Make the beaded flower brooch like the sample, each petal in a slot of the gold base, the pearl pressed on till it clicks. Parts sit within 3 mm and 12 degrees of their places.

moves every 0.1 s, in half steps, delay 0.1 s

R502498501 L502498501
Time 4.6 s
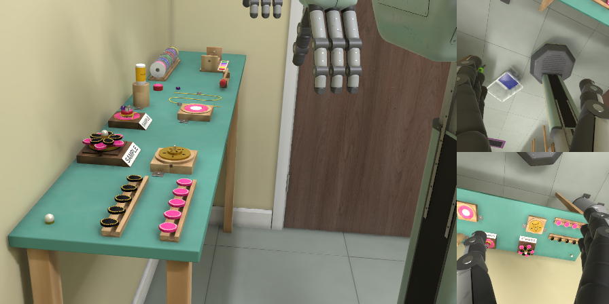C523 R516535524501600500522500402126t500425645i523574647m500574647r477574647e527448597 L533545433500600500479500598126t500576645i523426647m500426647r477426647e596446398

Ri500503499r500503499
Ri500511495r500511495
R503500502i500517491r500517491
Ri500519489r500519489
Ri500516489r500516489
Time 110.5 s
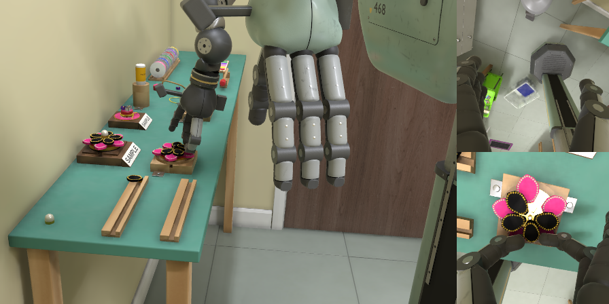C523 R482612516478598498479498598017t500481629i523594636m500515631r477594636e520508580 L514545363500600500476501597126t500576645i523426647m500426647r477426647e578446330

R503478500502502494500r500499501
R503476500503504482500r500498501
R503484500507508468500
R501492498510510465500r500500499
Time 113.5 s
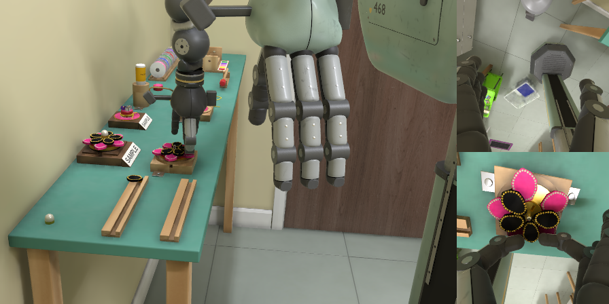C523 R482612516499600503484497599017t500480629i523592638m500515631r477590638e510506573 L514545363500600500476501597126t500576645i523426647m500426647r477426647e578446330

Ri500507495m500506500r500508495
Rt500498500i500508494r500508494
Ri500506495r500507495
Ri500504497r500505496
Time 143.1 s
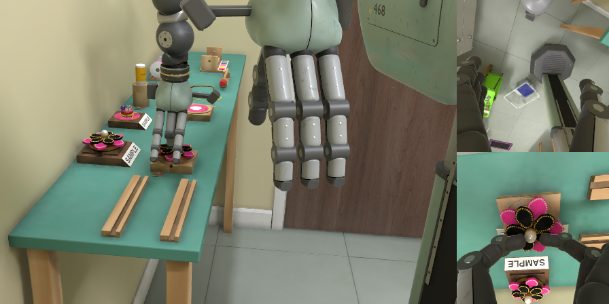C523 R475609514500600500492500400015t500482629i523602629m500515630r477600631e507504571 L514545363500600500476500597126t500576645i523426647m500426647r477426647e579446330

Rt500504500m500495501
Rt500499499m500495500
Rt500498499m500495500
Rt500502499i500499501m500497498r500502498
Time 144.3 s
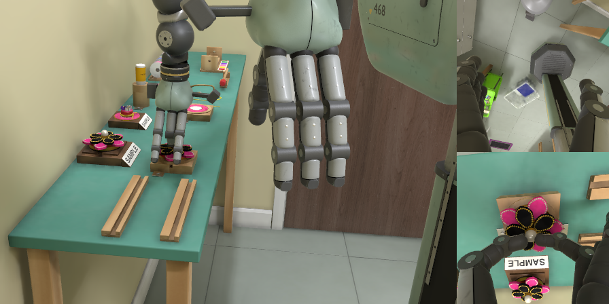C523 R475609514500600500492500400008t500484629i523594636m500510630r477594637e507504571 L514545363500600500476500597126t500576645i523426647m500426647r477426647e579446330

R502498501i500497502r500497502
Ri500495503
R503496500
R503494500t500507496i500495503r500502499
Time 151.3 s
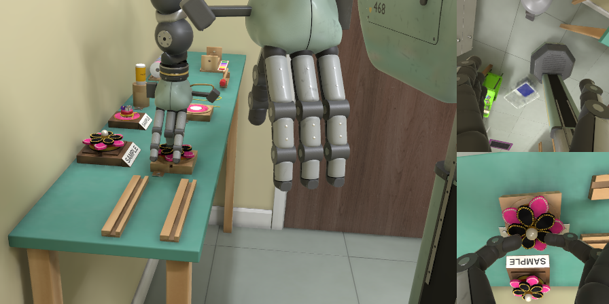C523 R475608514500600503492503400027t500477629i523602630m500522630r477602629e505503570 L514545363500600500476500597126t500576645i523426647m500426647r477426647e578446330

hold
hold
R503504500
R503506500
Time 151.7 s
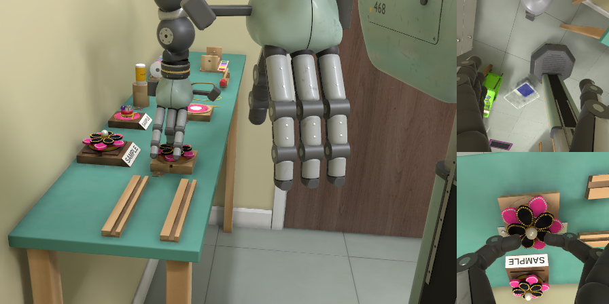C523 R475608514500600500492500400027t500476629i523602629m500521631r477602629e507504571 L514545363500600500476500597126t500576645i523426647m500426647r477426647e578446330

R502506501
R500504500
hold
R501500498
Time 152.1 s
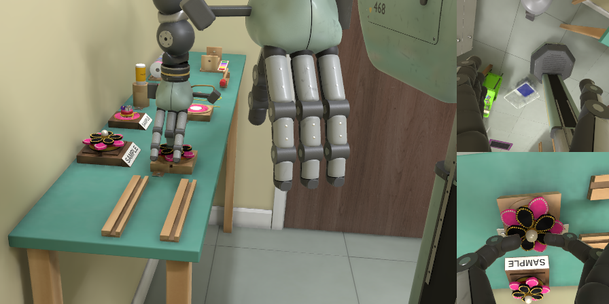C523 R475609514500600500492500400027t500476629i523602629m500521631r477602629e507504571 L514545363500600500476501597126t500576645i523426647m500426647r477426647e578446330

R503500500
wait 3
Rt500502500m500498500
Rt500505500m500495500
Rt500505500m500495500
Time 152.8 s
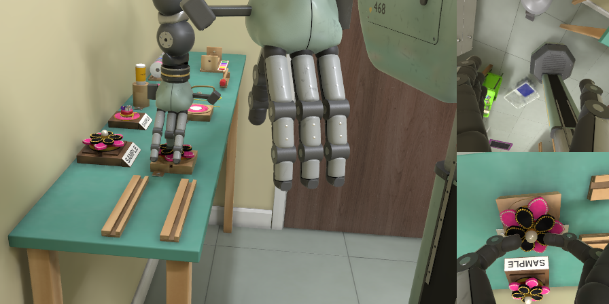C523 R475609514500600500492500400026t500477629i523602629m500520631r477602629e507504571 L514545363500600500476500597126t500576645i523426647m500426647r477426647e578446330

Rt500504500m500495500
Rt500503500m500495500
Rt500503500m500495500
Rt500503500m500495500
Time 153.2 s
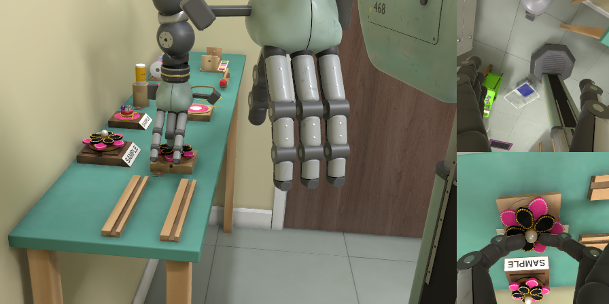C523 R475609514500600500492500400015t500482629i523602629m500514631r477602629e507504571 L514545363500600500476500597126t500576645i523426647m500426647r477426647e578446330

Rt500504500m500495500
Rt500504500m500495500
Rt500500499m500499499
Rt500501498i500499501m500496497r500499501
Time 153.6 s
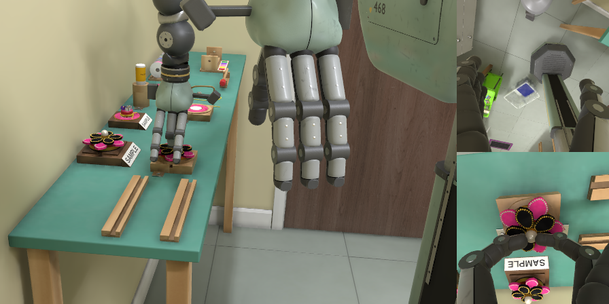C523 R475609514500600500492500400008t500484630i523602629m500510631r477602629e507504571 L514545363500600500476500597126t500576645i523426647m500426647r477426647e578446330

Rt500502497i500495504m500495496r500496504
Ri500494505r500495505
Rt500504498i500494505m500495498r500494505
Ri500494505m500494498r500495504
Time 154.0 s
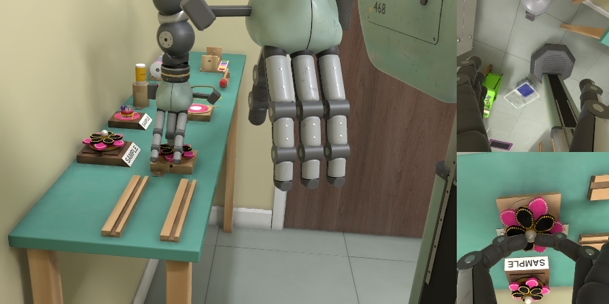C523 R475609514500600500492500400008t500484628i523598633m500510630r477599633e507504571 L514545363500600500476500597126t500576645i523426647m500426647r477426647e578446330

Rt500505498i500493505m500493497r500495504
Ri500493505m500492496r500493505
Rt500506498i500493504
R503498500i500493504
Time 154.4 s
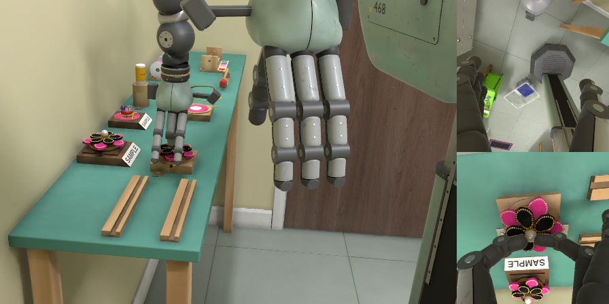C523 R475609514500600500492500400008t500484629i523590639m500510630r477592638e507504571 L514545363500600500476500597126t500576645i523426647m500426647r477426647e578446330

R503496500i500493504r500496502
R500494500i500493504r500496502
R500494500i500493503r500496502 L503498500
R503496500r500495503
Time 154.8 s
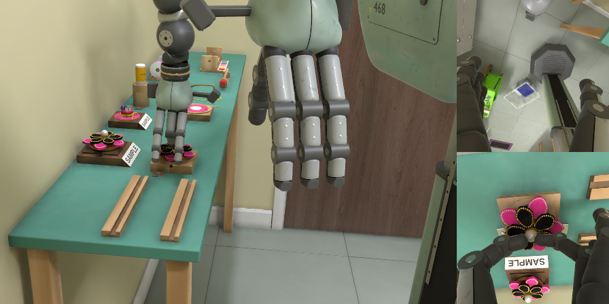C523 R475609514500600500492500400007t500485629i523582643m500510630r477586641e507504571 L514545363500600500476501597126t500576645i523426647m500426647r477426647e578446330

Ri500497501r500495503
hold
hold
R501494498t500506496m500490494
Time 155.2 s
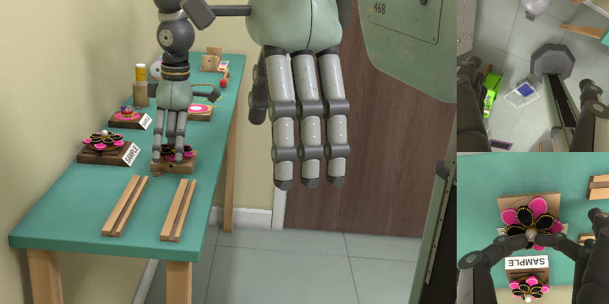C523 R475608514500600500492500400007t500485629i523578645m500510630r477581644e507504571 L514544363500600500476501597126t500576645i523426647m500426647r477426647e578446330

R501488498
R503486500t500507496m500489494
R504488501
R503492500
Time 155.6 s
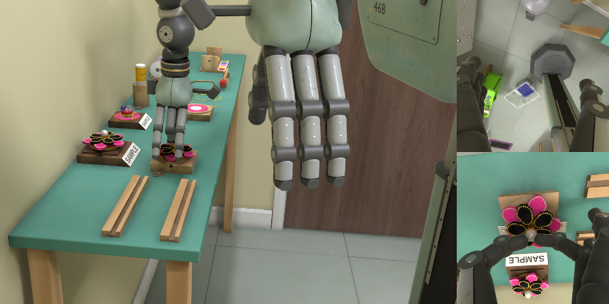C523 R475606514499600500492500400007t500485629i523578645m500510630r477581644e508504572 L514545363500600500476500597126t500576645i523426647m500426647r477426647e578446330

hold
R502502501
R502506501
R503506500
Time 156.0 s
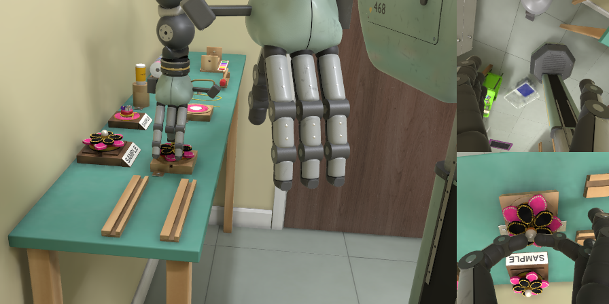C523 R475606514500600500492500400007t500485630i523578645m500510631r477581644e508503572 L514545363500600500476500597126t500576645i523426647m500426647r477426647e578446330

R503506500
R503506500
R503504500
R503502500
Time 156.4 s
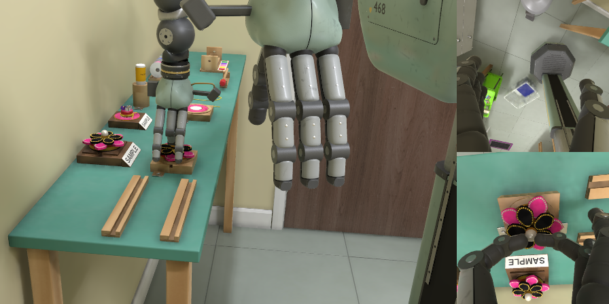C523 R475608514500600500492500400007t500485630i523578645m500510631r477581644e507504571 L514545363500600500476501597126t500576645i523426647m500426647r477426647e578446330

R500502500
R500502500
R503502500
hold
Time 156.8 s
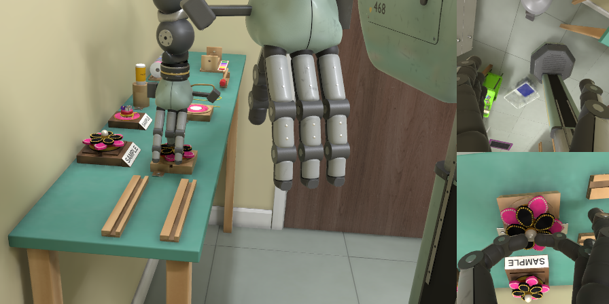C523 R475609514500600500492500400007t500485629i523578645m500510631r477581644e507504571 L514544363500600500476500597126t500576645i523426647m500426647r477426647e578446330

hold
Rt500504498m500494497
Rt500500501m500499500
Rt500499500m500501500
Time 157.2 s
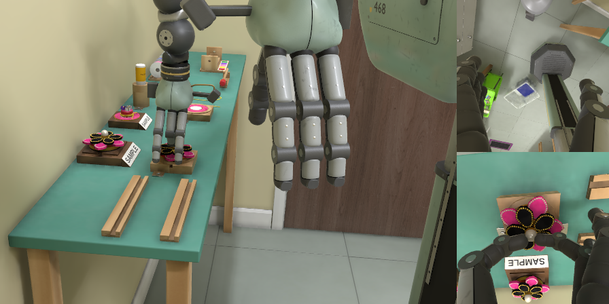C523 R475609514499600500492500400007t500485629i523578645m500510631r477581644e507504571 L514545363500600500476500597126t500576645i523426647m500426647r477426647e578446330

hold
Rt500498500m500502500
Rt500498500m500502500
Rt500494500i500502499m500506500r500501499
Rt500492500i500512494m500509500r500511493
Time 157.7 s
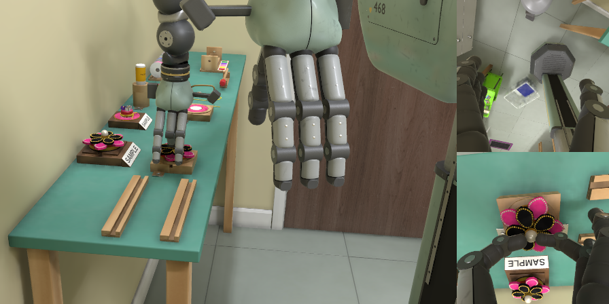C523 R475609514500600500492500400011t500483630i523578645m500511631r477581644e507504571 L514545363500600500476501597126t500576645i523426647m500426647r477426647e578446330

Ri500514492m500509500r500516490
Rt500497500i500516490
Ri500514490r500511491
Ri500510492r500507494
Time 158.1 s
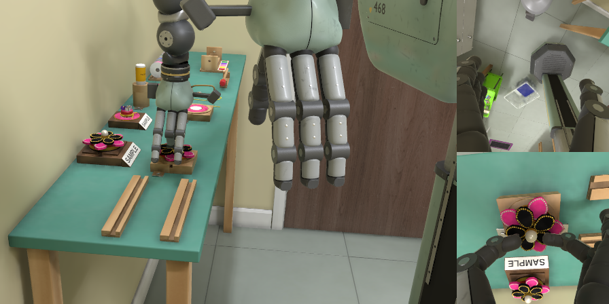C523 R475609514500600500492500400027t500476629i523591637m500520631r477595636e507504571 L514544363500600500476501597126t500576645i523426647m500426647r477426647e578446330

Rt500501500i500506495
Rr500503497
Ri500502499
Rr500501499
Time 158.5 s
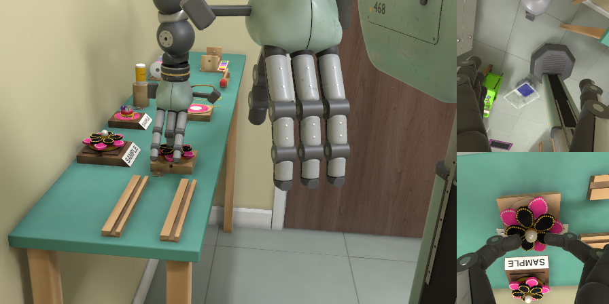C523 R475609514500600500492500400027t500477629i523602630m500522631r477601630e507504571 L514544363500600500476501597126t500576645i523426647m500426647r477426647e578446330

hold
hold
R503494500
R503486500
R501480496494500501500
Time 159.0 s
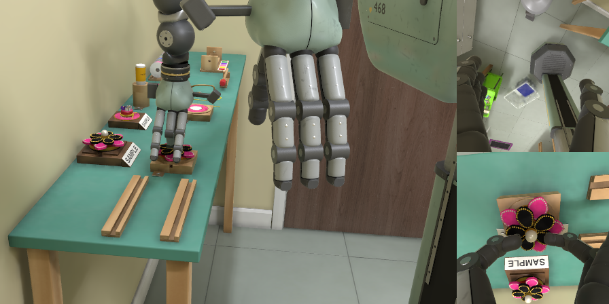C523 R475609514500600500492500400027t500477629i523603629m500522631r477602629e507504571 L514545363500600500476500597126t500576645i523426647m500426647r477426647e578446330

R500478487484500501500
R501480478474500500500
R501488473469500501500
R501494473468500503500
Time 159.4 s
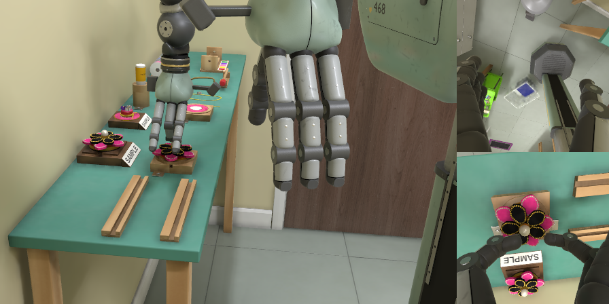C523 R475604511499599489492489401027t500477629i523603629m500522631r477602629e512504575 L514545363500600500476500597126t500576645i523426647m500426647r477426647e578446330

R498496476472500504500
R500500480478500503500
R501502486483500502500
R502502491489500501500
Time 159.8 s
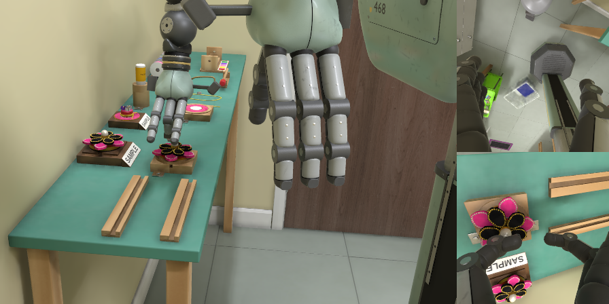C523 R475604505497595469492469405027t500477629i523603629m500522631r477602629e520507580 L514544363500600500476500597126t500576645i523426647m500426647r477426647e578446330

R502500497494500501500
hold
hold
R502502497
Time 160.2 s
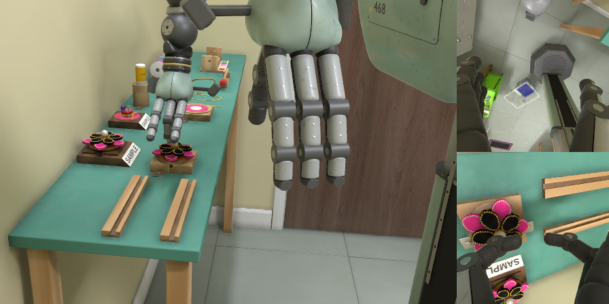C523 R474604504497593464492464407027t500477629i523603629m500522631r477602629e522507581 L514544363500600500476501597126t500576645i523426647m500426647r477426647e578446330

R502504497
R501508498
R501510498
R502514497t500499500
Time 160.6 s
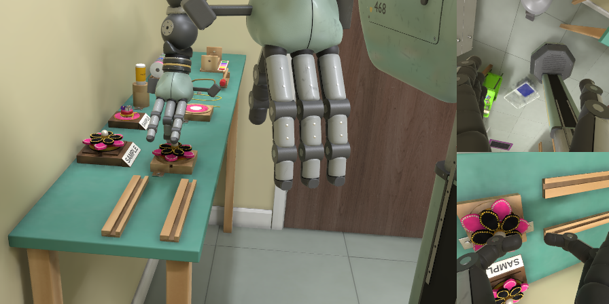C523 R474605504497594465492465407026t500477629i523603629m500522631r477602629e521507581 L514544363500600500476501597126t500576645i523426647m500426647r477426647e578446330

R502518497
R502522497
R502526497t500498502
R502528497t500497503
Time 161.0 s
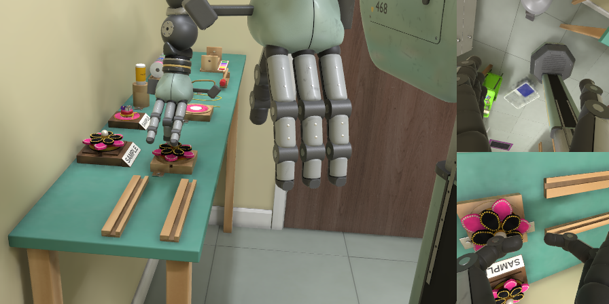C523 R474605504496594466492466406026t500478626i523603629m500522631r477602629e520507581 L515544363500600500476500597126t500576645i523426647m500426647r477426647e578446330

R502528497t500497504
Rt500496505
R504528495
Rt500495506
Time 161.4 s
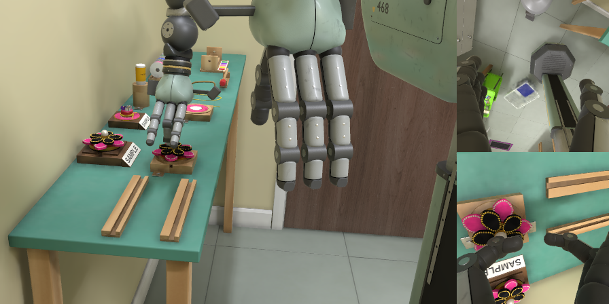C523 R474606504496595468492468406025t500479626i523603629m500522631r477602629e519507580 L515545363500600500476500597126t500576645i523426647m500426647r477426647e578446330

hold
Rt500495506
Rt500495506
Rt500494506
R502524497
R502518497t500494506
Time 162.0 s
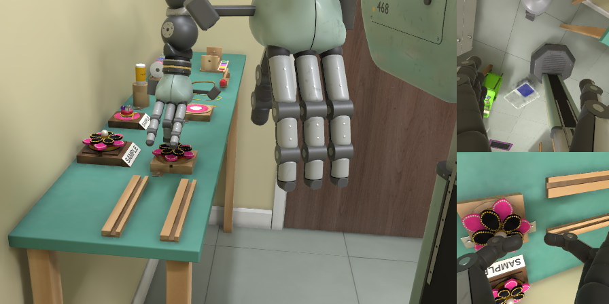C523 R474606504496595469492469405026t500478628i523603629m500522631r477602629e519507580 L515544362500600500476500597126t500576645i523426647m500426647r477426647e578446330

R502510497
R503504500
R503500500t500496503
R503498500
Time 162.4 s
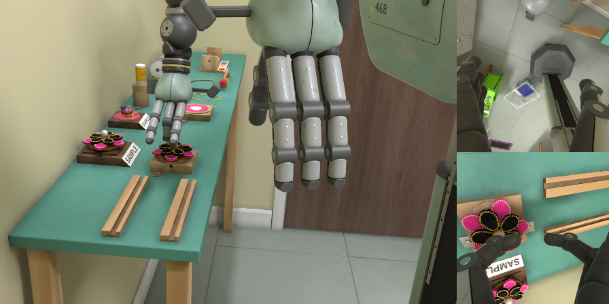C523 R474605504497594467492467406029t500475632i523603629m500522631r477602629e520507580 L514545362500600500476500597126t500576645i523426647m500426647r477426647e578446330

R503496500t500498501
Rt500499499
R503498500t500500498
Rt500501498
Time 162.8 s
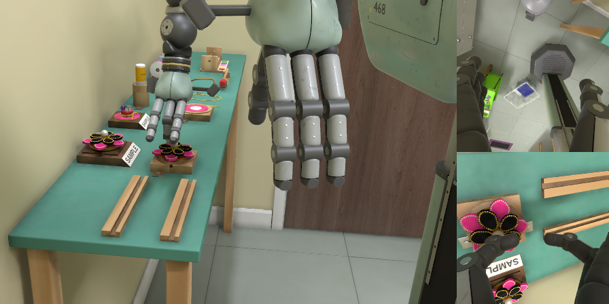C523 R474604504497594465492465407030t500473632i523603629m500522631r477602629e521507581 L514544363500600500476501597126t500576645i523426647m500426647r477426647e578446330

R503498500t500502498
Rt500503498
R502498501
R502496504506500499500
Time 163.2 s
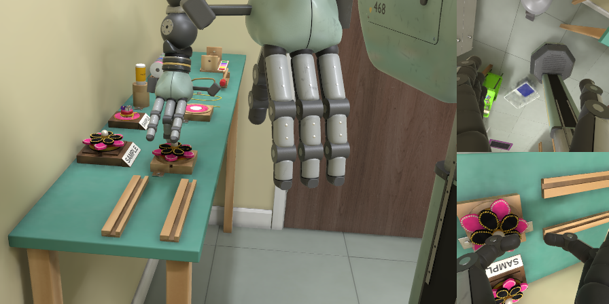C523 R474604504497593464492464407028t500475630i523603629m500522631r477602629e521507581 L514544363500600500476501597126t500576645i523426647m500426647r477426647e578446330

R503496510514500498500t500501499e481488488
R503496515521500499500e471484482
R503498522527500498500
R505502526530500498500
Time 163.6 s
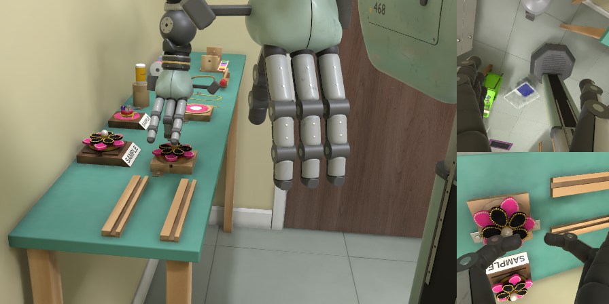C523 R475604507498597475492475403027t500477629i523603629m500522631r477602629e518506580 L514544363500600500476501597126t500576645i523426647m500426647r477426647e578446330

R505504526532500497500
R503508522528500499500
R502512517523500500500
R504516511
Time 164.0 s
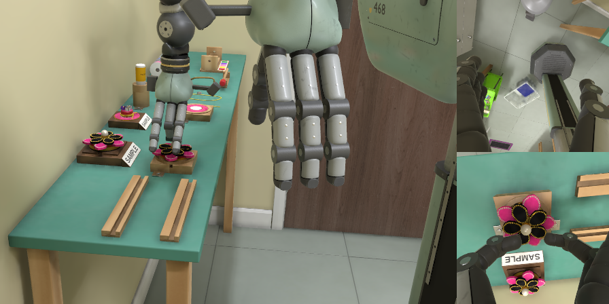C523 R475605513499600496492496400027t500477629i523603629m500522631r477602629e510504574 L514544363500600500476501597126t500576645i523426647m500426647r477426647e578446330

R504516505506500499500
R503514502
R503510500500500500500
hold
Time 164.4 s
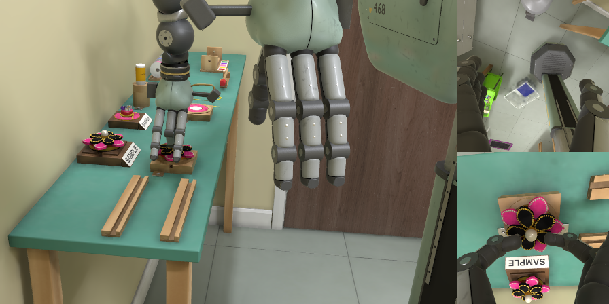C523 R475609514500600501492501400027t500477629i523603629m500522631r477602629e507504571 L514544363500600500476501597126t500576645i523426647m500426647r477426647e579446330

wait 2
Rt500503500m500496500
Rt500504500m500495500
Rt500504500m500495500
Rt500504500m500495500
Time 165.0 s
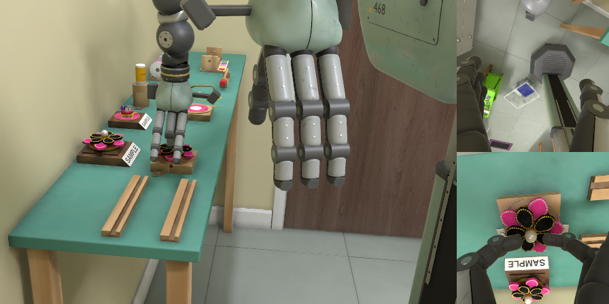C523 R475609514500600500492500400023t500479629i523603629m500519631r477602629e507504571 L514544363500600500476500597126t500576645i523426647m500426647r477426647e578446330

Rt500503500m500495500
Rt500503500m500495500
Rt500504500m500495500
Rt500504500m500495500
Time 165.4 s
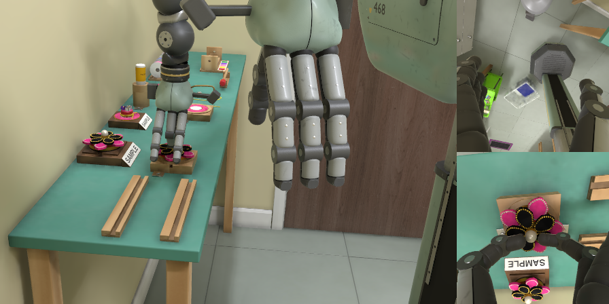C523 R475609514500600500492500400013t500482629i523603629m500513631r477602629e507504571 L514544363500600500476500597126t500576645i523426647m500426647r477426647e578446330

Rt500504500m500495500
Rt500500499m500499499
R501500498t500502498i500499501m500496497r500499501
Rt500503497i500497503m500494496r500496503
Rt500504498i500496504r500495504
